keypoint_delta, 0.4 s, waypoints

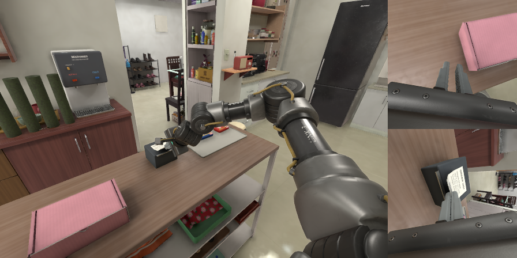R -115 422 634, -48 65 59, -40 -76 50, 0. L -471 390 190, -10 84 53, 98 1 17, 14. Base. Head -38 28. Camera 1394, 0 47 88, 100 0 0

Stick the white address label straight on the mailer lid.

R482447517502504497498497502 L487500538540501488549501510
